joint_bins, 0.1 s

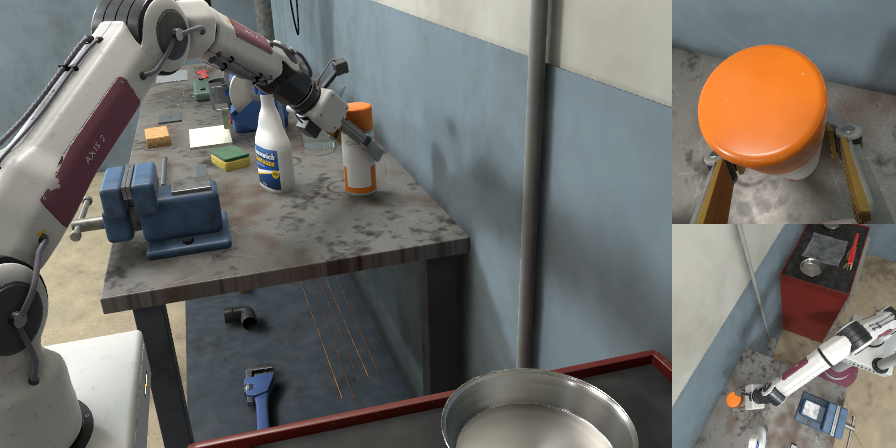R joints -54 53 63 -39 29 -125, 576 622 97, 62 33 -72, 47 -88 0, 64. Camera 283 -650 521, 16 90 -41, 98 -21 -8

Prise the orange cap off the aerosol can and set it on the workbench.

128 128 128 127 128 129 101
